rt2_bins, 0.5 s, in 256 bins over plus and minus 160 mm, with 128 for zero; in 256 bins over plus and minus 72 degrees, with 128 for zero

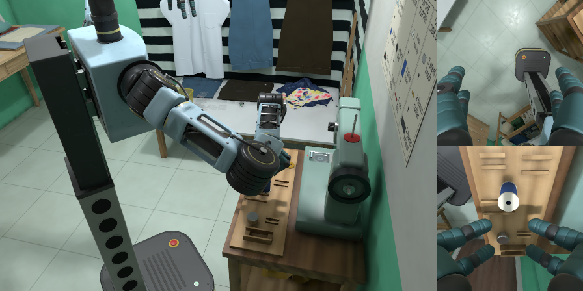R 370 -270 106, -15 -16 -98, 72 -70 1, 39, tips 19 -27 112, 19 28 112, -19 27 111, -19 -27 112. L 381 293 474, 0 0 -100, 0 -100 0, 112, tips 19 66 131, 19 -66 131, -19 -66 131, -19 66 131. Base. Camera -116 -927 819, 36 72 -59, 87 -48 -5

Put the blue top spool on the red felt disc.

0 127 129 112 128 128 128 166 128 128 128 128 128 128 128 128 128 128 128 128 128 128 128 128 128 128 0 128 128 128 128 128 128 128 128 128 128 128 128 128 128 128
